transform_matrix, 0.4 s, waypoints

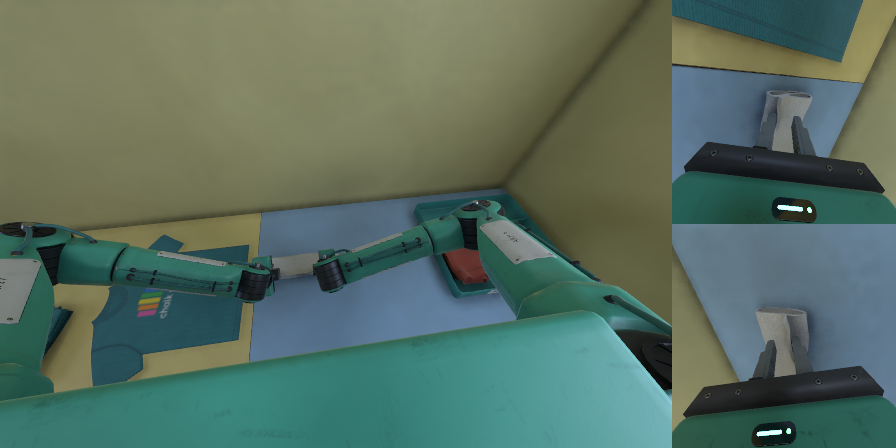R 492 -28 36, 56 1 -83, -83 0 -56, 24. L 492 160 37, 57 0 -82, 82 0 57, 24. Base. Head -8 52. Camera 129 -9 727, 61 -9 -79, -14 -99 0
right matrix: 0.000 -0.826 0.564 0.492 -1.000 0.005 0.008 -0.028 -0.009 -0.564 -0.826 0.036; gripper: 0.024
left matrix: -0.003 0.825 0.566 0.492 1.000 0.001 0.002 0.160 0.001 0.566 -0.825 0.037; gripper: 0.024
base: 0.000 0.000 0.000
head: -0.138 0.907

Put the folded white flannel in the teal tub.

right matrix: 0.008 -0.948 0.319 0.474 -1.000 -0.006 0.008 -0.029 -0.005 -0.319 -0.948 0.036; gripper: 0.028
left matrix: -0.002 0.949 0.316 0.475 1.000 0.000 0.006 0.161 0.006 0.316 -0.949 0.036; gripper: 0.028
